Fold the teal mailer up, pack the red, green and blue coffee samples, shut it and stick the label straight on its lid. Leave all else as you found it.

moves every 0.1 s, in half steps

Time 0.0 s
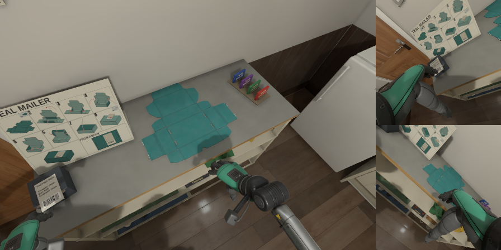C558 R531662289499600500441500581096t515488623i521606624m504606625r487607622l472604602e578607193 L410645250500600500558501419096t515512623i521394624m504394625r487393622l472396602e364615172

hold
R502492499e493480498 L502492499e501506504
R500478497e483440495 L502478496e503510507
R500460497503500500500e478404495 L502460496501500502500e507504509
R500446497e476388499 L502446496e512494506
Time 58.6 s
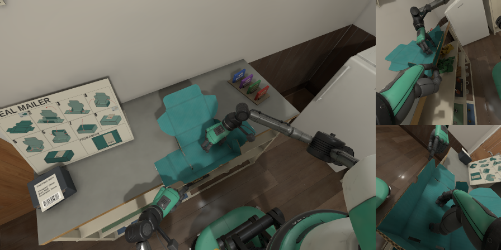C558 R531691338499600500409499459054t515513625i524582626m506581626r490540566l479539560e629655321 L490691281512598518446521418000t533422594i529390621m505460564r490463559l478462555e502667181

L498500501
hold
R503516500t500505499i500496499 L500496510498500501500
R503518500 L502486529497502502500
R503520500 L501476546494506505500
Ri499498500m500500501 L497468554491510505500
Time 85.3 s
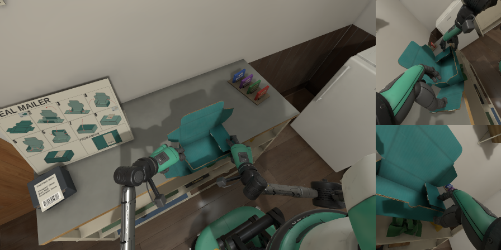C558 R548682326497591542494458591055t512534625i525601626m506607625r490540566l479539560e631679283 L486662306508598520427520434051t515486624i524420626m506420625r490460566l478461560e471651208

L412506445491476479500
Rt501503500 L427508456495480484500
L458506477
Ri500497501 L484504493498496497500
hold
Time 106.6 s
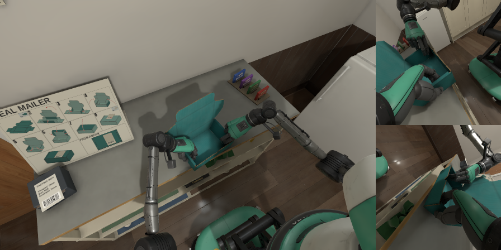C558 R550686348482594528416500445018t515548623i523582626m506579625r490542558l479541553e641667307 L502685322506599486410499456004t516457623i523437624m507439623r489456554l478458551e479655240

Rt503524487i500496500m499492499r500501499
Rt503525486i500495500m500492498
Rt503526486m500491498r500500499l500501499
Rt503527485i500494500
Rt504528484m500490498r499500499
Lt504468483i498509497
R492500496498498501500
R493500498498498504500r500501499
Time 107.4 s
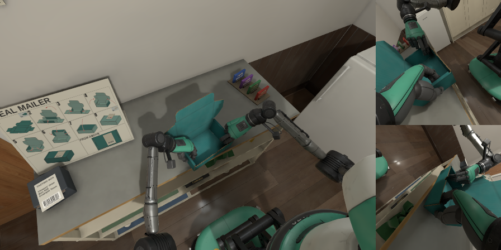C558 R550686348481594527417499445017t515548623i524581626m506579625r489543557l478542551e641667307 L501685321506599486410499456004t517457624i522437624m506440623r489456554l478458551e479655240

R493500498497498505500
R495500497495498507500t503527484
R495500497495496507500i499494499
R495500497495496507500m499490497
R495500497495496509500t503526485
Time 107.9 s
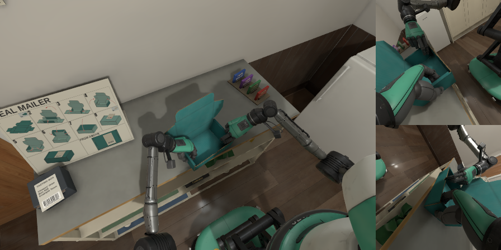C558 R550686348476594523418493443016t515549622i523581626m506579625r490543556l478542551e641668306 L501685321506599486410499456004t517457624i522437624m506439623r489456554l478458551e479655240

R495500497495496509500
R495500497493498508500
R493500498495498507500
R493500498495498507500t504525486
R493500498495496507500
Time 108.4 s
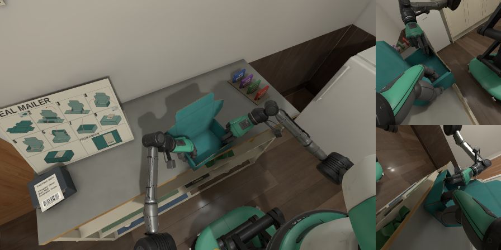C558 R550686348470594519420486442016t515549622i523581626m506579625r490543556l478542551e642668305 L501685321506599486410499456004t517457624i522437624m506439623r489456554l478458551e479655240

R493500498497498505500
R492498496497498505500
R493498495
hold
Rt503524486
R492500496
hold
Rt503524487
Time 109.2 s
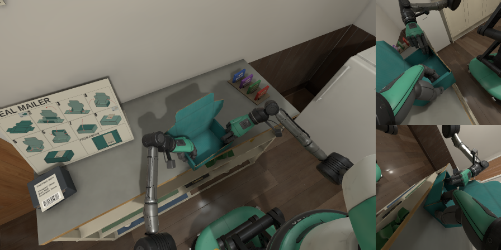C558 R550686348468593517421484441015t515549622i523581626m506579625r490543556l478542551e642668305 L501685321506599486410499456004t517457624i522437624m506440623r489456554l478458551e479654240

R493500498498498504500
R493500498497498505500
R495500497497498505500
R495498497497498505500
R495498497497498505500t503523487
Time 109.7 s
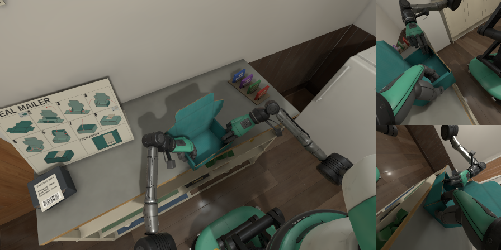C558 R550686348465592515422480441015t515550622i523581626m506579625r490543556l478542551e642669304 L501685321506599486410499456003t517457624i522437624m506439623r489456554l478458551e479654240

R493500498495498507500
R493500498497498505500
R495500497497498505500
R493500495497498505500
Rt503522488
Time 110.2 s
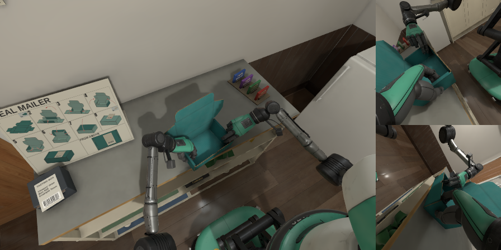C558 R550686348461591512424476440015t515550622i523581626m506579625r490543556l478542551e642669304 L501685321506599486410499456004t517457624i522437624m506440623r489456555l478458551e479654240

hold
hold
R492498496500498503500i500494499m500490497
R493498498498498504500t503523487m500489497
R493500498497498505500
R495500497495498507500
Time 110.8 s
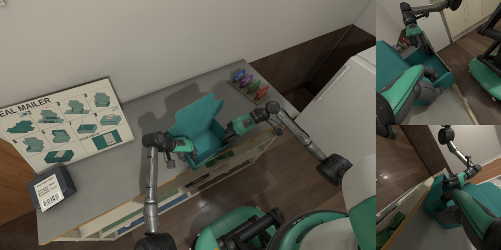C558 R550686349459591511425474440015t515550622i523580625m506579624r490543556l478542551e641669304 L501685321506599486410499456003t517457624i522437624m506439623r489456555l478458551e479654240

R495500497495498507500i500494500
R495500497497498505500
R495500497497498505500t503522488
R495500497497498505500
R493500498497498505500
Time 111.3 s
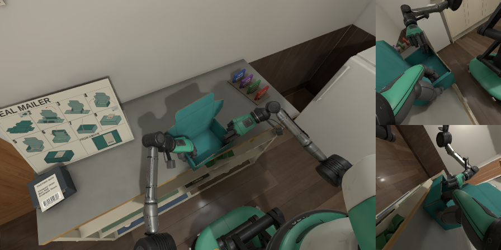C558 R550686349456589508427469440015t515550622i523580626m506579624r490543556l478542551e641669303 L501685321506599486410499456003t517457624i522437624m506440623r489456555l478458551e479654240

R493498498497498505500
hold
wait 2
R495500497
R495500497498498504500
R495500497497498505500t502521489
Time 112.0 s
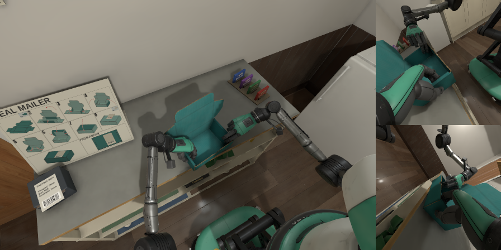C558 R550686349454589507428467439015t515550622i523580626m506579624r490543556l478542551e641670303 L501685321507599485410499456003t517457624i522437624m506439623r489456555l478458551e479654240

R495500497495496507500
hold
R495500497497498505500
R496500498497498505500
R496500498495498507500
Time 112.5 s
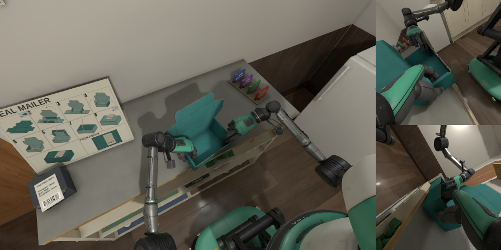C558 R550686348451587504430463439015t514550622i523580626m506578625r490543556l478542551e641670303 L501685321506599485410499456003t517457624i522437624m506440623r489456555l478458551e479654240

R494498499497498505500t503521489
R493500498498498504500
hold
R495498497t503520489
hold
hold
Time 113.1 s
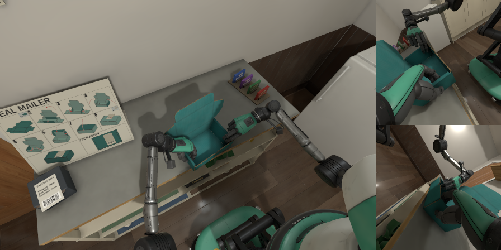C558 R550686349449586502431461439014t514550622i523580626m506578625r490543556l478542551e640670303 L501685321507599485410499456003t517457624i522437624m506439623r489456555l478458551e479654240

hold
R492498496503502495500t501510496i500497500m500494499
R489498496509504485500t500500501i500499500m500499500
R485496494512506477500t500499500i500501500m500501500
R483496495516508472500t500501499i500503500m500503500
R485500497517510471500t500502498i500503500m500503500
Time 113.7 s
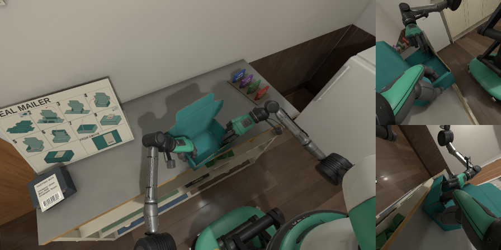C558 R549686348462592511424476439023t515543624i523582626m506579625r490543556l478542551e641668305 L501685321506599485410499456003t517457624i522437624m506439623r489456555l478458551e479654240

R485502497517510471500t500502498i500503500m500503500
R485502497516510469500t500489499i500508500m500508501r500498503l501498502
R485500497516510469500t500478499i500510499m500510500r500499503l500499502
R487500500516508475500t500471498i500509499m501508500r500498506l501498506
R493500501512506480500t500478499i500505499m501503500l500500504
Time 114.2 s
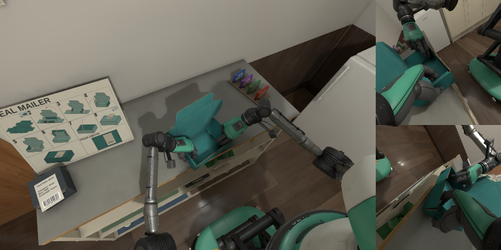C558 R547686348487595527417505444055t515522623i523594625m506590625r490542560l478540554e637665310 L501685322507599486410500456003t517456624i522436624m506439623r489456555l478458551e479655240

R496502501508504488500t500492501m501499501r500500504l500499502
Rt500501502m500497500r500500502l500500502
Ri500497500r500500502
Ri500494501
Rt500501500i500493501m500498500r500500502l501500501
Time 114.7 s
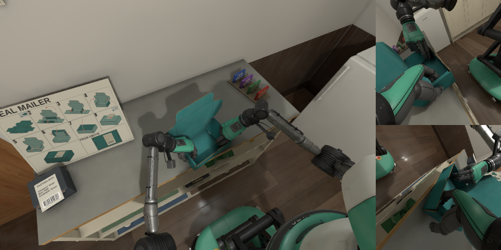C558 R546686348493595531417511446061t515515625i523593625m506589625r490541564l478540558e636665311 L501685322507599486410500456003t517456623i522436624m506439623r489456555l478458551e479655240

Rm500498500r500499501l501500501
Ri500495500m500499500r500499501
R502500503i500495500m500499500 Lt502470483i499511496m499511495
Rm500498500
Ri500496500m500497500
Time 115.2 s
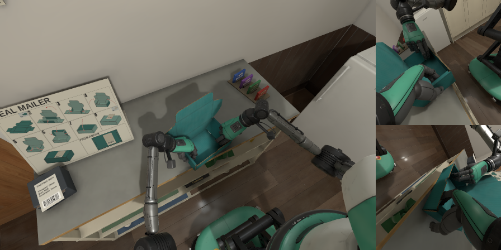C558 R547686348492595531417511446057t515516624i523588625m506587625r490540566l479540559e637665311 L502685322507599486410500456003t517456623i522436624m505439623r489456555l478458551e479655240

R501502502m500496500
Rm500495500
Ri501497500
Rm500496500
hold
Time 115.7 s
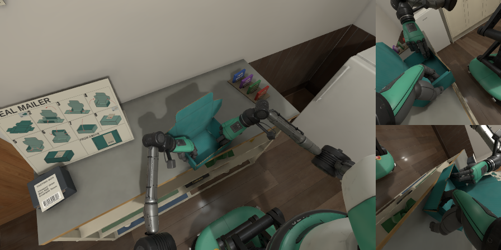C558 R547686348492595531417511446054t515516624i524586625m506583625r490540566l479540559e637665311 L502685322507599486410500456003t517456623i522436624m505439623r489456555l478458551e479655240

Ri500498500m500499500
R500502503t500503500i499499500m501500500
R501502504i499500500m500501500
R499502506500498500500t500504500
R501502507t500503500
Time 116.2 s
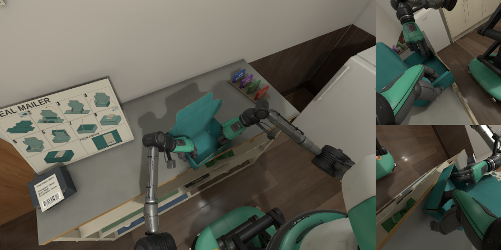C558 R547686348492595531417511445051t515518624i523586625m506583625r490540566l479540559e637665311 L502685322507599486410500456003t517456623i522436624m505439623r489456555l478458551e479655240

R501502507499498498500t500503500
R501502507499498498500t500503500 Lt501471484
Rt500503500
R499502506500498500500t500503500
R501500507t500503500
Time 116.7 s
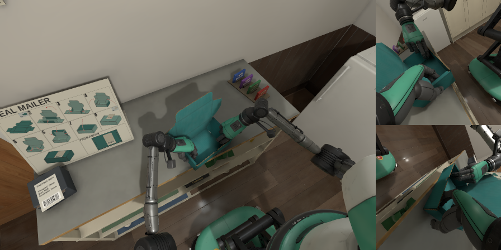C558 R547686349492595531418511444048t515523624i523586625m506584625r490540566l479540559e636664312 L502685322507599486410500456003t517456623i522436624m505439623r489456555l478458551e479655240

R501500507500498500500t500503500
Rt500503500
R499502506500498500500t500503500i500499500
R501502507t500503500
Rt500503500
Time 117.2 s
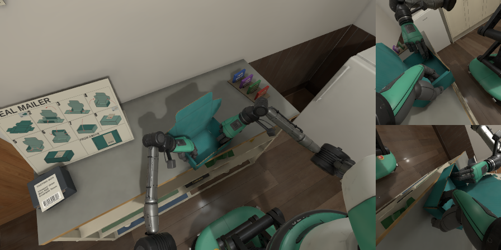C558 R547686350491595530419511442043t515527624i524587625m506584625r490540566l479540559e636664312 L502685322507599486410500456003t517456623i522435624m505439623r489456555l478458551e479655240

R501502504498500501500t500503500i500499500
R501502504498498504500t500503500
R502502503497498505500t500503500
R502500503495498507500l500499501
R502500503493498508500t500502500
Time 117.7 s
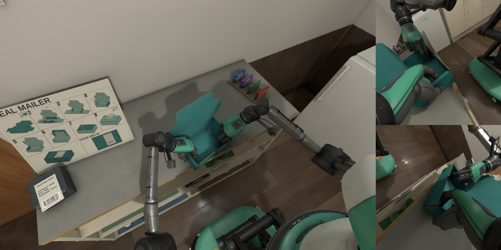C558 R547686351488595528419507441039t515531624i524587625m506584626r490540566l479539559e637664312 L502685322507599486410500456003t517455623i522435624m505439623r489456555l478458551e479655240

R502500503492496509500t500502500
R502502503492496509500
R502502503492496509500t499503500
R502500503493496511500 Lt500471484i499512496
R504500505493496511500t500503500
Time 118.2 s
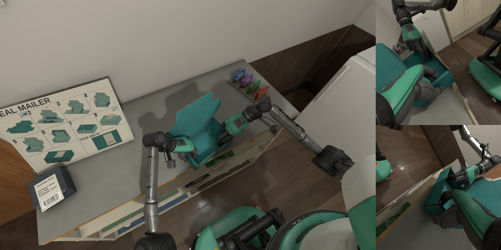C558 R547686351479595521421496439036t515534624i524587625m506584626r490540566l479539560e638665311 L502685322507599486410500456003t517455623i522435624m505439623r489456555l478458551e479655240

R504502505493496508500t500503500
R501502504493496508500
R500500503493496508500t500503500m500499500
R502502503495498507500t500503500
R502502503495498504500t500503500
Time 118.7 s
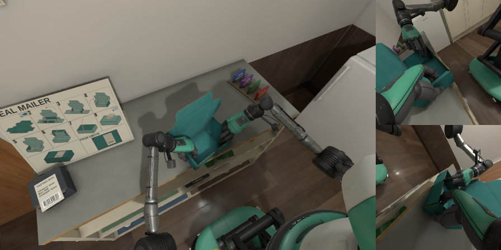C558 R548686351471595515424487437032t515539625i524587625m506584626r490540566l479539560e638665310 L502685322507599486410500456003t517455623i522435624m505439623r489456555l478458551e479655240

R502502503495498504500t500503500
Rt500503500
Rt500503498i500496500m500497499
Rt500506497i500494500m500495499r500500499l500501498
Rt501507497i500493500m500494499r500500497
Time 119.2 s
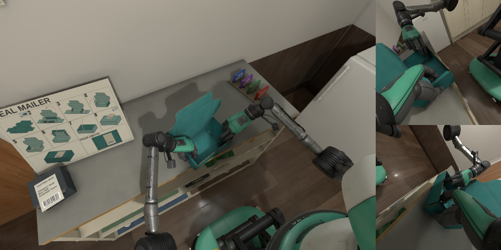C558 R548686351470594513425485436028t515542624i524586625m506583625r490540566l478539559e638665310 L502685322507599486410500456003t517455623i522435624m505439623r489456555l478458551e479655240

R498500501t501507498l501500497 Lt499472484m501511494
Rt501508498m500496500r500500497l501500497
Rt501509497i500496500r500501498
R497498500t501510496m500496499r500501498
Rt501512496i499494500m500495499r500501498l500501499
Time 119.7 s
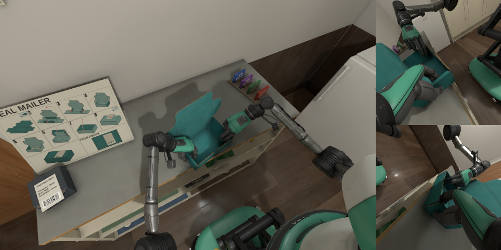C558 R548686351470594513424485436021t515544623i524581625m506579625r490541562l479539556e638665310 L502685322507599486410500456003t517456623i522436624m507439623r489456554l478458551e479655240

Rt501512496m500494499
Rt501513495i499494499
Rt502516494i500494499m500494499
R496500498t502517493m500494499
Rt502518493i500494500l500500499
R497500500500500503500t502518492m500493499r500500499
